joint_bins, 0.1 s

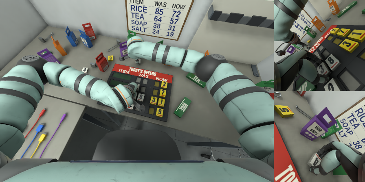R joints 78 22 -70 75 62 -93 98, 598 -7 15, 0 -13 -99, 100 0 0, 33, tips 13 14 105, 17 59 106, 3 59 105. L joints 75 36 -85 133 63 -112 135, 360 16 27, 2 -1 -100, -96 26 -2, 33, tips 13 -14 104, 18 -59 105, 3 -59 105. Torso joints 220. Base. Head 0 54. Camera 142 0 502, 45 0 -89, 0 -100 0

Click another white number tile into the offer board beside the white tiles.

128 128 128 128 128 128 128 56 128 129 128 128 126 127 129 126 127 128 128 128 128 129 127 128 97 127 134 129 128 125 129 128 126 129 128 128 128 128 128 128
